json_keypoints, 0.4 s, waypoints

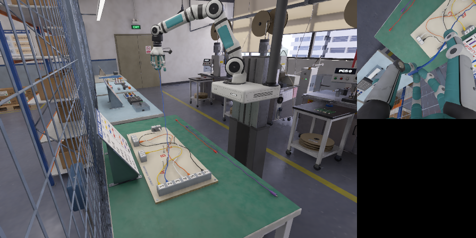R 457 -381 1310, 4 -4 -100, 100 -8 5, 9, tips 0 -13 146, 89 -29 145, 7 10 146, -7 10 146, -97 -31 142. Base. Camera 883 987 1443, -36 -86 -36, -92 40 -4
{"arm": {"points": [452.1, -375.7, 1429.5, 443.2, -379.9, 1309.1, 471.7, -382.1, 1310.4], "thumb": [0.0, -12.6, 145.8], "index": [89.3, -29.0, 145.2], "middle": [7.1, 9.5, 145.5], "ring": [-6.9, 10.3, 145.5], "little": [-97.5, -31.5, 141.7]}, "base": [0.0, 0.0, 0.000]}

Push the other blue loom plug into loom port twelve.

{"arm": {"points": [477.0, -345.6, 1328.5, 467.4, -345.4, 1208.5, 487.4, -346.9, 1208.6], "thumb": [0.0, -7.8, 143.0], "index": [89.6, -29.2, 145.1], "middle": [4.2, 5.7, 142.8], "ring": [-4.1, 6.4, 143.8], "little": [-99.4, -32.2, 140.3]}, "base": [0.0, 0.1, 0.000]}
